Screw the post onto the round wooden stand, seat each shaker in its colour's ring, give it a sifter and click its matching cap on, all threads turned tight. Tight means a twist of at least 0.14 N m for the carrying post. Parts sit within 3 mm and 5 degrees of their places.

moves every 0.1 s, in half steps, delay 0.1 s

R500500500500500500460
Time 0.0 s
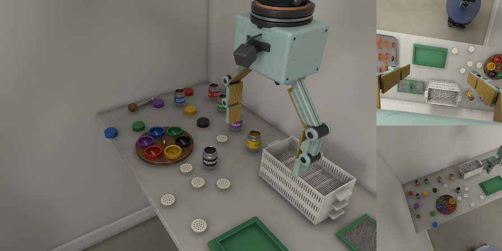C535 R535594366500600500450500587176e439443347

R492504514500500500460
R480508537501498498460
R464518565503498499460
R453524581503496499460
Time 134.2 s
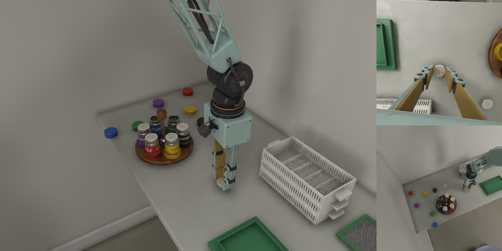C535 R524662418500600500460500592040e464480388

R474426543
R462434564
R454444575
R451458585
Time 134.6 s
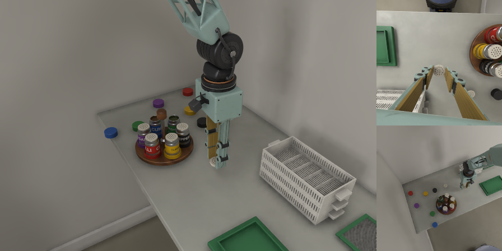C535 R517648430501600500460501592040e453471392

R448466585
R448472585
R447472587
R447472587
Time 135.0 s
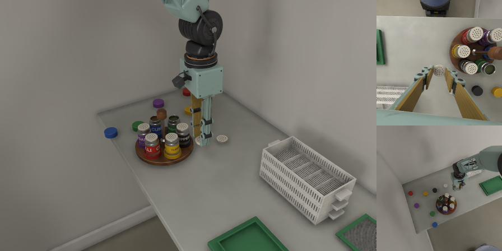C535 R506642448501600499460501592040e444468402

R447472587
R447472587
R447474587
R447484587
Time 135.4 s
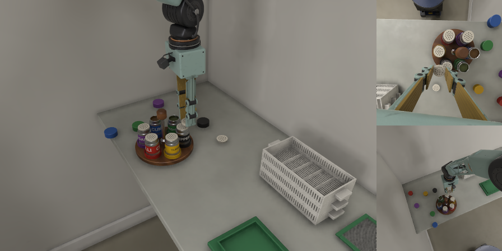C535 R495636466500600499460501592040e435466411

R451494585
R456514571
R468530553
R483542530
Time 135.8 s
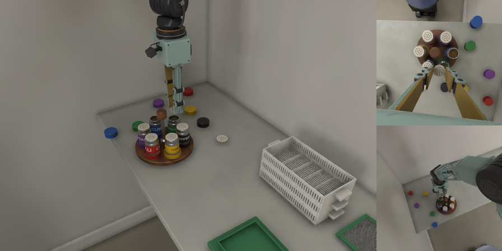C535 R486638481500600498460502592040e430470420

R493538512
R499522502
hold
hold
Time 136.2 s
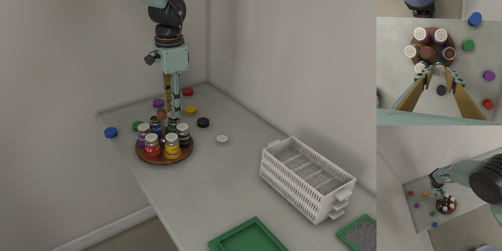C535 R485643482500600500460500592040e431473422

R500500500
R500504500
R500512500
R500520500
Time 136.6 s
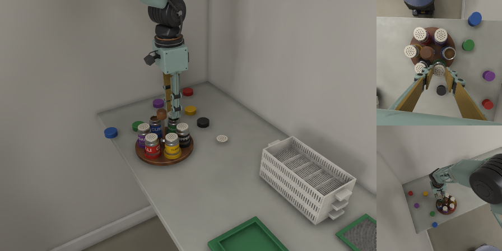C535 R485644482500600500460500592040e431473422

R500522500
R500518500
hold
hold
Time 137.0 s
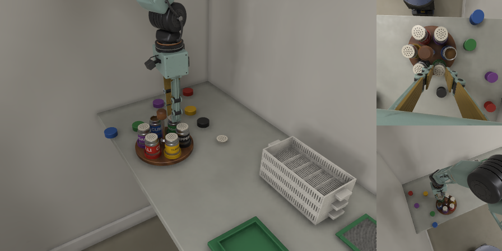C535 R485647482500600500460500592040e432475423

R500504500500500500510
R500504500500500500509
hold
hold
R500494500
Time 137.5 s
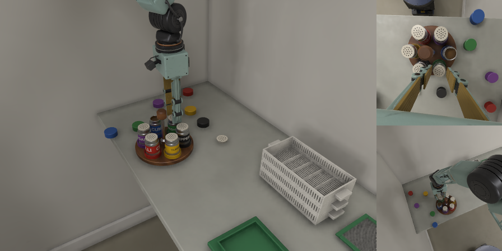C535 R485647482500600500460500592049e432475424

R503474499501502498500
R508452498500506500510
R518442496500516500500
R532448495500524500500
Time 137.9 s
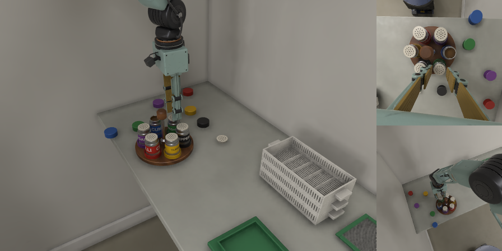C535 R486641482500600500463500593049e430471420

R550472493500528500500
R565496490500530500500
R576524487499534502500
R581540486500538500500
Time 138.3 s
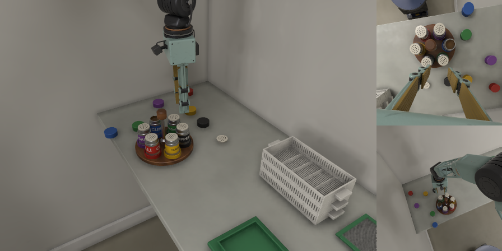C535 R497636480500600500483500599059e437474418

R583550487501540498500
R580554487501540498500
R580554487501538498500
R578554488500538496500
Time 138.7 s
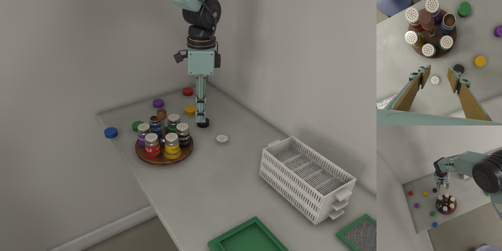C535 R513646478498600500512501599059e449487418

R569552488500536496500
R558550491500530496500
R542544494502518497500
R527534497502508497500
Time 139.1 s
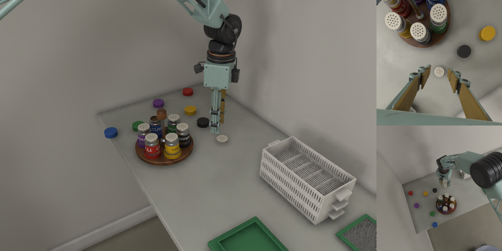C535 R527657476498600499535501594059e458498418

R511518497
hold
R499500502
hold
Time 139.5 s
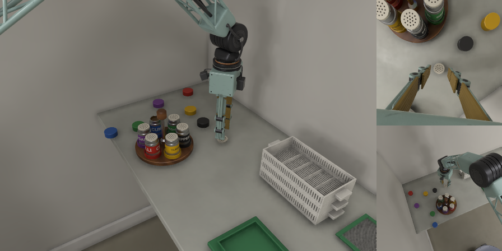C535 R529660475499600500537500593059e459500418

hold
hold
R498516499
R498530499500502500500
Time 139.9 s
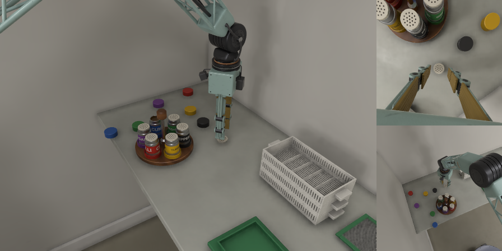C535 R529661475500600500536500593059e459500419

R498536499
R500526500
R500514500
hold
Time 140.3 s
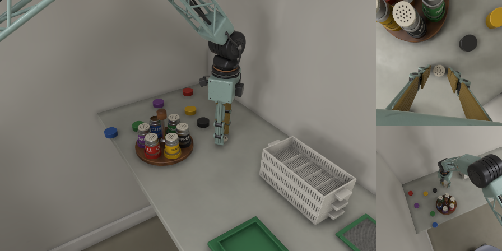C535 R529667475500600500537500593059e461504420

hold
R500498500500500500460
R500500500500500500460
R500500500500500500460
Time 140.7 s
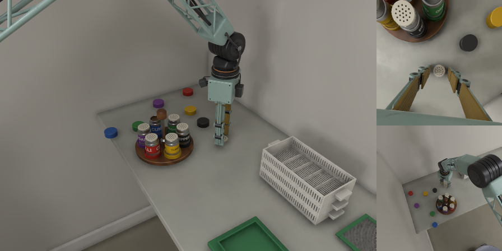C535 R529667475500600500537500593053e461504420

R500500500500500500460
R500500500500500500460
hold
R498496499
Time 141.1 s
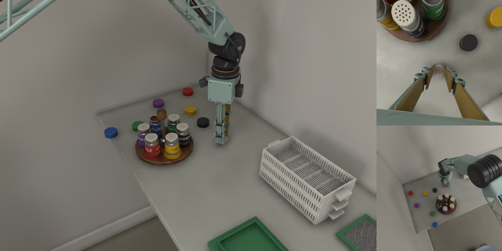C535 R529667475500600500537500593040e461504420

R495478502
R489454508
R473432519
R456426530500502500500
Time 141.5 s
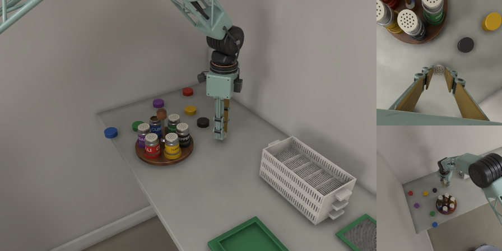C535 R526659477500600501537499593040e457497419

R439430539
R429436545497502501500
R425442545498504503500
R422442541498504503500
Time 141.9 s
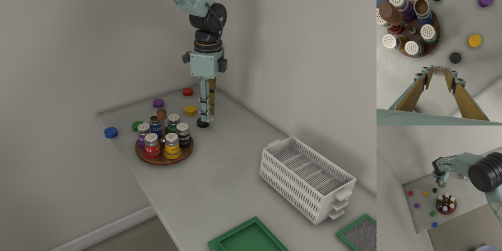C535 R512645486501600500539499592040e445486422

R419442530
R415442521499502502500
R414442507501504503500
R413442495
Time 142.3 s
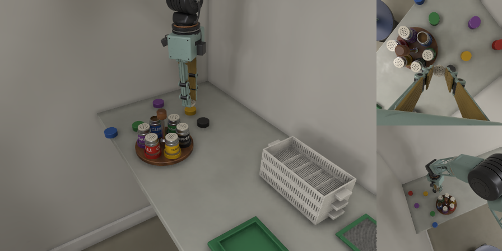C535 R495633490502600500541499591040e432474422

R412444485500502504500
R414452477498502503500
R419472473497502505500
R427496475497502505500
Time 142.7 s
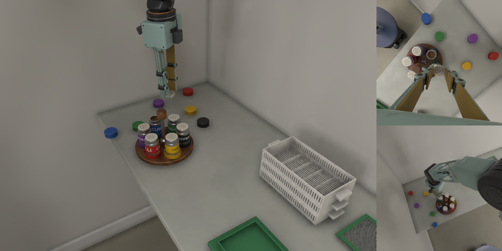C535 R477623486502600501543498590040e420461417

R444530481
R460560485498504503500
R477576492
R490574497499502502500
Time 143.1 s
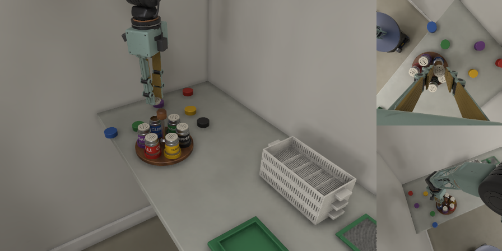C535 R468633483500600500545500590040e418462420

R497560498
R498544499
R501522498
R500506500
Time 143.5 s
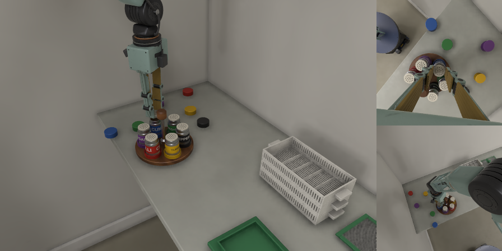C535 R468643483500600500545500589040e421467424

hold
R500500500
hold
R500510500
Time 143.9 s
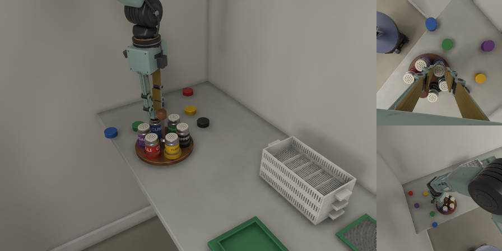C535 R468643483500600500545500589040e421467424

R500520500
R500524500
R501516498
R500508500
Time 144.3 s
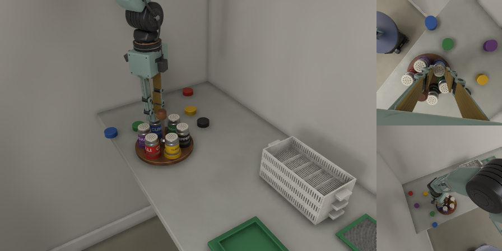C535 R468647483500600500545500589040e423470425

hold
hold
R502502501500500500510
R502502501500500500509
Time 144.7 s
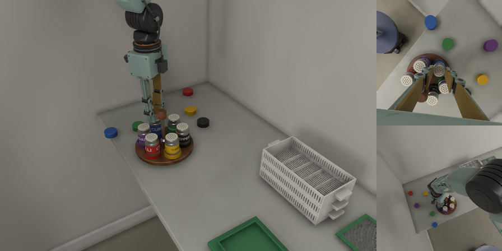C535 R468647483500600500545500589040e423470425

hold
hold
R499486502
R499464506
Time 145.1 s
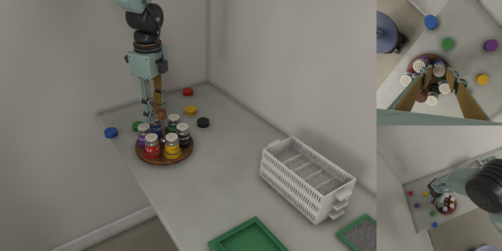C535 R468647483500600500545500589049e423469425

R498450524502498501518
R497454546501494503500
R495476571502490505500
R493500590502488505500
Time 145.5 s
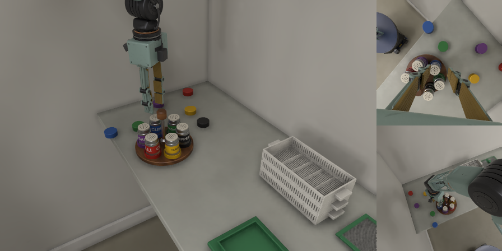C535 R467637492498600501541500591067e420468426

R492520601503488506500
R492534605503488506500
R491538603505486507500
R490542604505486507500
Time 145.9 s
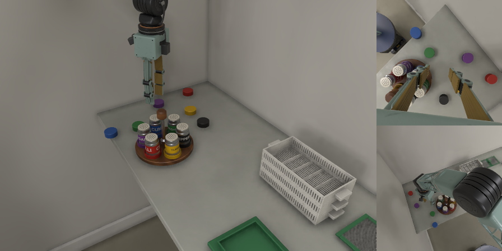C535 R466643512493600501533502594067e421481438

R493542604506486506500
R493542604508488507500
R492544596508488507500
R493544583506490506500
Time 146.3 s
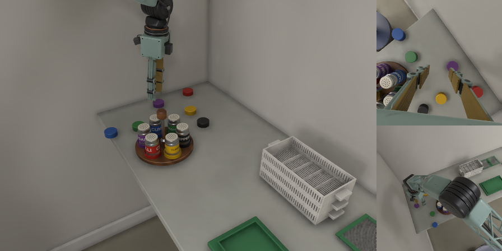C535 R464651533488599501524502597067e423499450

R494540565505492503500
R496536544
R498526524
hold
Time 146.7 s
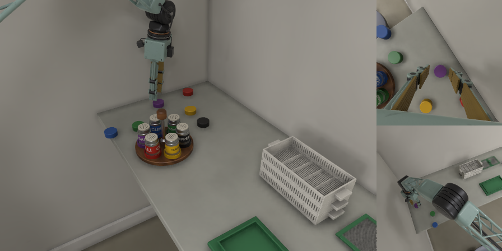C535 R463658543486599501520502598067e423511456

R499504502504500500500
R501500498
hold
R500512500
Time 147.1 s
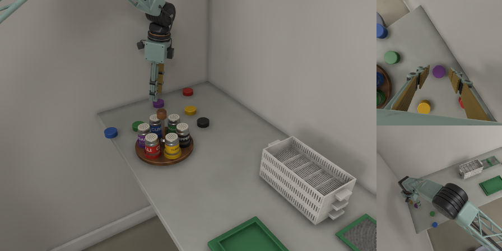C535 R463658543486599503520500598067e424510456

R500536500
R500550500
R500546500
R500526500
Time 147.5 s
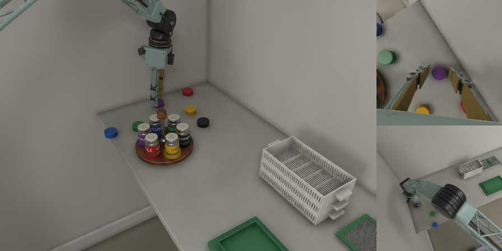C535 R463666543486599502520500598067e425515458

hold
hold
hold
R500500500500500500460
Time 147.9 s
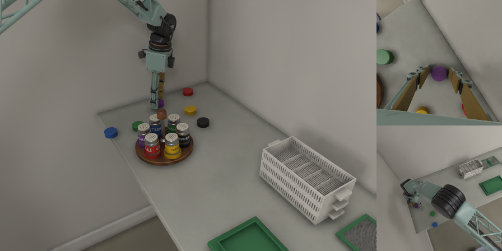C535 R463667543486599503520500598067e425516458

R498500499500500500460
R500500500500500500460
R500500500
R500502500500500500460
R500502500500500500490
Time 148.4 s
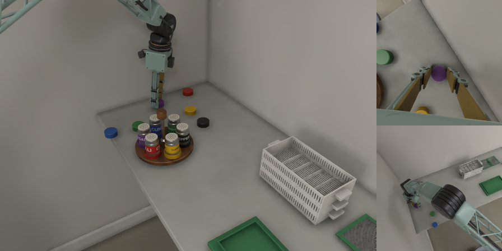C535 R463667543486599503520500598049e425516458

R500502500500500500490
R500502500500500500490
R499488497
R500462496
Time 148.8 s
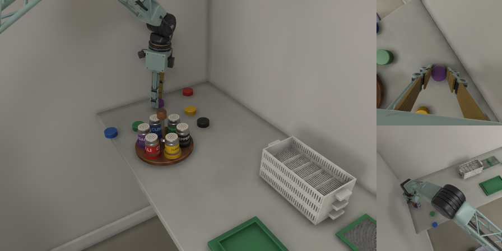C535 R463667543486599503520500598049e425515458

R498432483500498500500
R497412464500496500500
R495414440497494501500
R494426416497492501500
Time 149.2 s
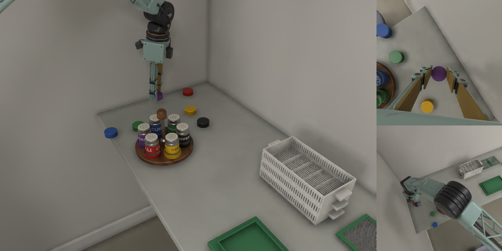C535 R463651536487599504518498598049e423499450

R493450402496492503500
R491464392496492503500
R491474388496492503500
R491480385495492502500
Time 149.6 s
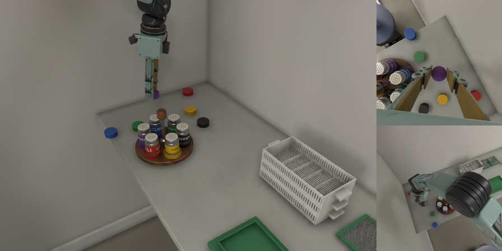C535 R461643515487599504513497599049e422481438

R491480385494494503500
R490482387494494503500
R492484386495492502500
R492484386495492502500
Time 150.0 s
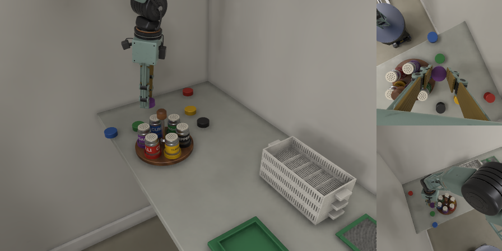C535 R459639491487599503508498600049e421468425

R491492392495492502500
R492504404495494502500
R493518425495496502500
R497528452
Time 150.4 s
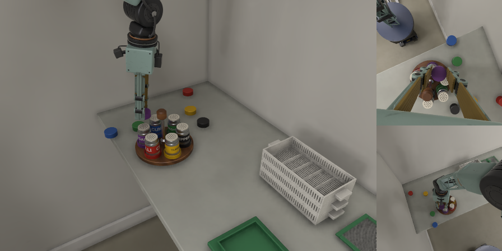C535 R457639472487599502504498600049e422461416

R498528478
R499516493497498501500
hold
hold
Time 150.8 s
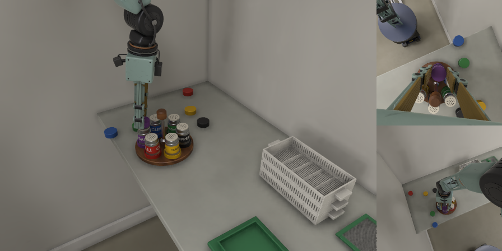C535 R457642469486599501503500600049e424463416

hold
R501512498
R502522497
R502528497
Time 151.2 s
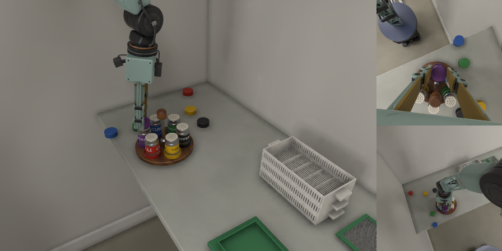C535 R457645468486599501503500600049e425464417

R501522498
R500518500
R500516500
R500516500
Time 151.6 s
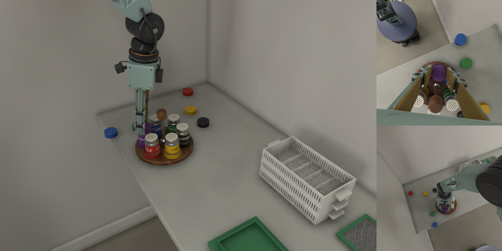C535 R458648468486599501503500600049e426466419

R500520500
hold
hold
R500510500
R500502500500500500510
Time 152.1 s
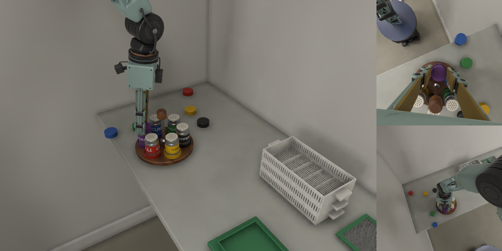C535 R458648468486599501503500600049e426466419

R500502500500500500508
hold
R500500500
R500494500
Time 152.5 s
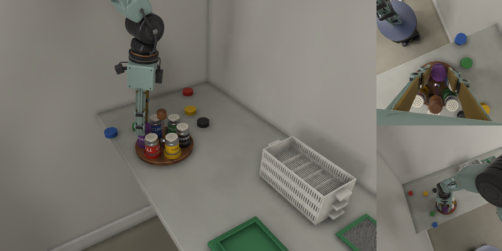C535 R458649468486599501503500600057e426466419

R499476502
R498458508500502500510
R492444523499504497500
R486446542498504495500
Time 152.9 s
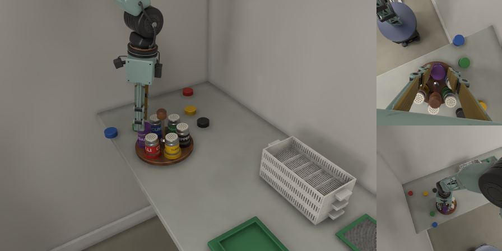C535 R457641470487599501505500600061e423462416

R476462564499506493500
R471482580499506493500
R469512588498508492500
R469532588500508491500
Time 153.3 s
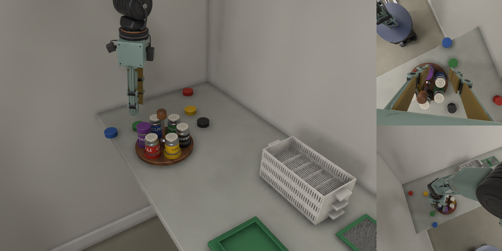C535 R452637485492600500509501600067e414462423

R474554575500508491500
R481568556502508492500
R488576539502506492500
R492570518502506492500
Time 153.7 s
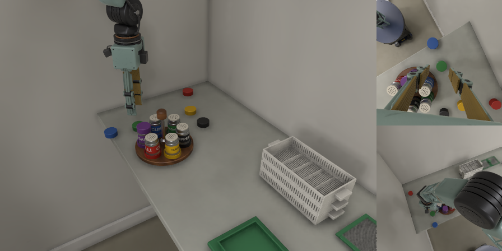C535 R447649498498600498515502599067e411472436

R498554508
R501540503
R501522498
hold
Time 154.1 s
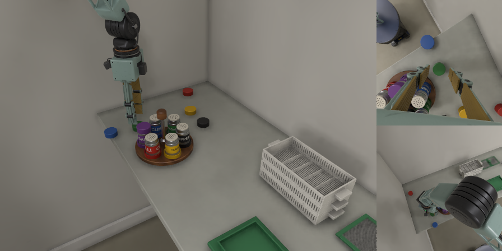C535 R447658499500600499517501599067e412478440

hold
hold
R500524500
R500544500
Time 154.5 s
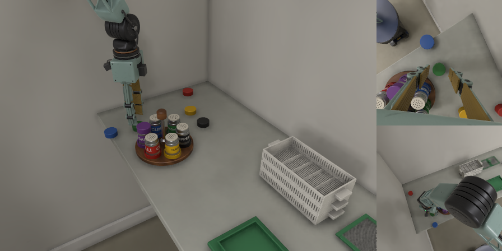C535 R447659499500600500516500599067e413478441

R500552500
R499536497
R500518500
R500508500
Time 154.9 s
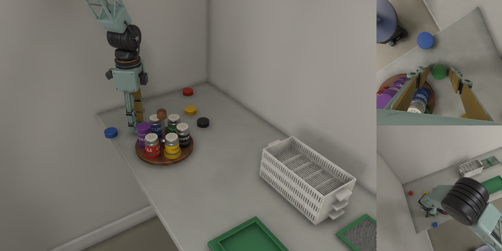C535 R447668499500600500516500599067e415484444

hold
R500498500500500500460
R500500500500500500460
R500500500500500500460
